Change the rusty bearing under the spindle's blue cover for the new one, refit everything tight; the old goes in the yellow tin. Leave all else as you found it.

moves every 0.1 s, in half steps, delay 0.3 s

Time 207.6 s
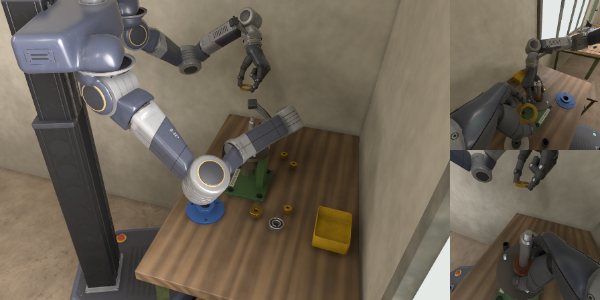C535 R523662494452586514528500596038t515510624i515583625m506543575r490540566l479539560e490627405 L519627529463587466432500573028t515483624i515426626m506455562r490458556l478459551e464629589

Rt500505500i500495500
hold
Rt500505500i500495500
Rt500504500i500495500
Rt500503500i500495500
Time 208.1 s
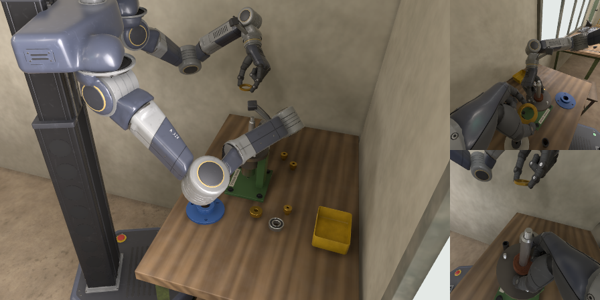C535 R523662493452586514528500596035t515512624i515581625m506543575r490540566l479539560e490627405 L519627529463587466432500573028t515483624i515426626m506455562r490458556l478459551e464629589

Rt500503500i500495500
Rt500504500i500501500
Rt501508499i501492499m500500499r500500499
Rt502528493i503472492m500500497r500500497l500500498
Rt504544483i506455481
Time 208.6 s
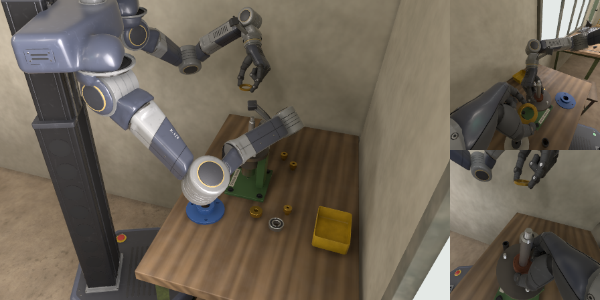C535 R523662494452586514528500596028t515517625i515576625m506543575r490540566l479539560e490627405 L519627529463587466432500573028t515483624i515426626m506455562r490458556l478459551e464629589

Rt505549478i508451476m500500497r500500497l501500497
Rt505550477i508451475m500500497r500500497
Rt505549477m500500497r500500497l501501498
Ri508450475m500500497r500500497l500500498 L497500499
Rm500500497r500500497l500500498
R501496502
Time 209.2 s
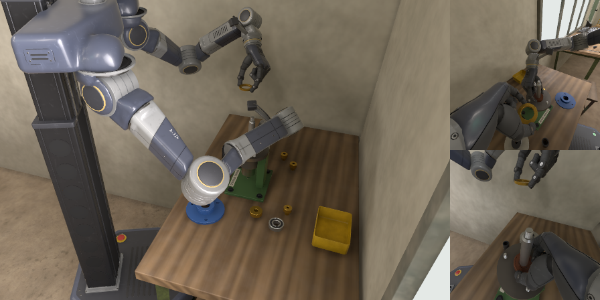C535 R523662493452586514528500596023t515521624i516575625m506544571r490540563l479539557e490627405 L519627529463587466432500573028t515483624i515426626m506455562r490458556l478459551e464629589

R501492502501502502500t505546478m500500497r500501497l500501498
R501488502
R503486501501500504500m500500497l500501498
R503484501
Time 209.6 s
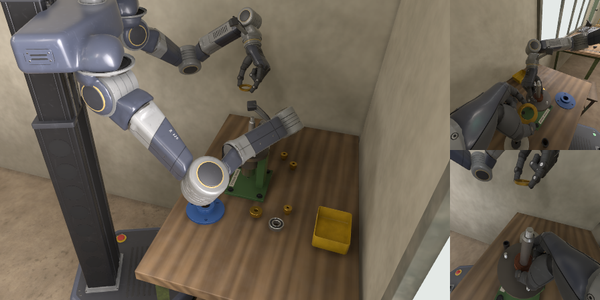C535 R523662493452586514528500596022t515522624i515576625m506544567r491540559l479540554e490627405 L519627529463587466432500573028t515483624i515426626m506455562r490458556l478459551e464629589

R501482502503500501500i509448475m500501498r499501499l500501498
R501480502
R503478501e508486499
R503478503t507546478r500501499
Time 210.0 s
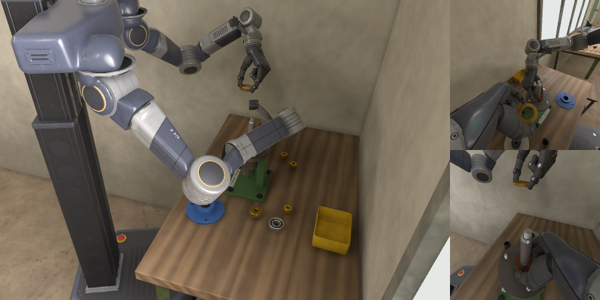C535 R523662493449585513528501596022t514522624i515576625m506544564r491541557l479541552e490627405 L519627529463587466432500573028t515483624i515426626m506455562r490458556l478459551e464629589

R503480501 Lt502491499i501509498r499499499
R503480501
R503478501501502497500
R501478502501502496500
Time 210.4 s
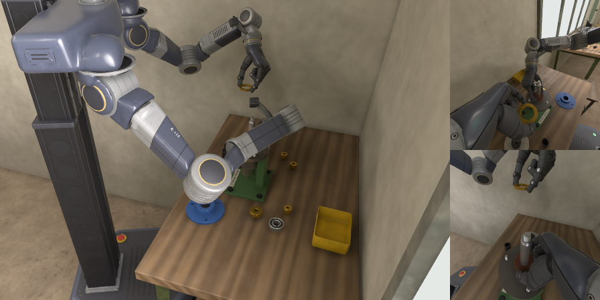C535 R523660493449585514527501596023t514522624i515576625m506545563r490542556l478542551e491625405 L519627529463587466432500573028t515483624i515426626m506455562r490458556l478459551e464629589

R501478502500500494500
R501480502
Lt500490499
hold
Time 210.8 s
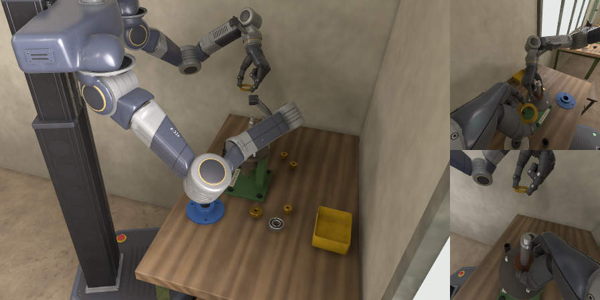C535 R523658493450586514528501596023t514522624i515576625m506545563r490542556l478542551e491625404 L519627529463587466432500573028t516483624i515426625m506455562r489457556l478459551e464629589

hold
R501478502
R501460502
R501452502
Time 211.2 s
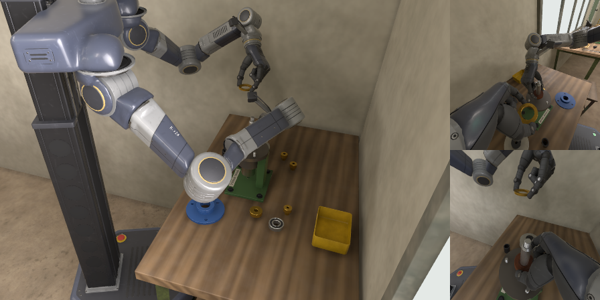C535 R523656493452586513528501596023t515523624i515576625m506545563r490542556l478542551e491624404 L519627529463587466432500573027t516483624i515426625m506455562r489457556l478459551e464629589

R501448502e514472498
R501446502
R501446502 Lt499491499
R501446502
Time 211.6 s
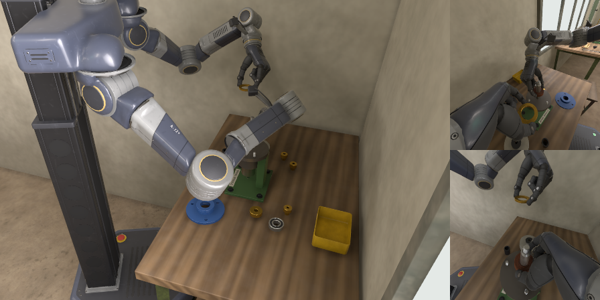C535 R523650493452587513528501596023t515523624i515576625m506545563r490542556l478542551e492622404 L519627529463587466432500573027t516483624i515426625m506455562r489457556l478459551e464629589

R501446502
R503446501
R505450496499502498500e512470498
R520474477498510494500e499480484
